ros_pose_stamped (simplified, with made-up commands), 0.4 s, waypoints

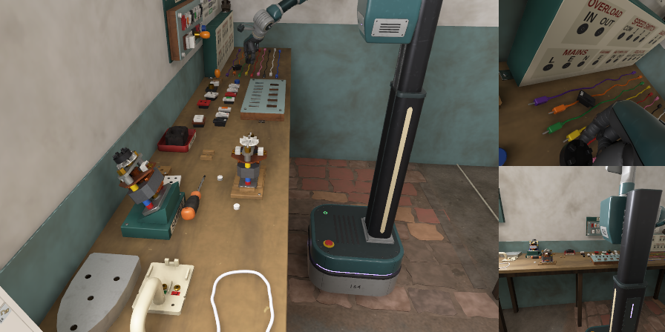R 528 -416 895, 1 -1 -100, 53 -85 1, 20, tips 15 22 124, 15 70 125, 6 45 63, -10 42 56, -22 42 51. Base. Camera 337 1380 1375, 9 -86 -51, -99 -11 0
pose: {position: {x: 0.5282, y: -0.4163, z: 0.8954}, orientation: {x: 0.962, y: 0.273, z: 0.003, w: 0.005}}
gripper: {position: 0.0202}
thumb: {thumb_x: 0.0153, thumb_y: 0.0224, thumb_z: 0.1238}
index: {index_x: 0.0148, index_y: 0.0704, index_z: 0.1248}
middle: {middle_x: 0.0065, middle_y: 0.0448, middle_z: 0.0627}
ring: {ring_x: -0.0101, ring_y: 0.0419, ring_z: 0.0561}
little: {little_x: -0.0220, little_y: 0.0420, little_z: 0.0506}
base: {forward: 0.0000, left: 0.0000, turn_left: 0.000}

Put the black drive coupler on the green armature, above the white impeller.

pose: {position: {x: 0.5079, y: -0.2664, z: 0.9203}, orientation: {x: 0.918, y: 0.396, z: 0.003, w: 0.003}}
gripper: {position: 0.0053}
thumb: {thumb_x: 0.0162, thumb_y: 0.0357, thumb_z: 0.1210}
index: {index_x: 0.0166, index_y: 0.0573, index_z: 0.1218}
middle: {middle_x: 0.0065, middle_y: 0.0449, middle_z: 0.0626}
ring: {ring_x: -0.0105, ring_y: 0.0414, ring_z: 0.0568}
little: {little_x: -0.0216, little_y: 0.0420, little_z: 0.0504}
base: {forward: 0.0001, left: 0.0000, turn_left: 0.000}
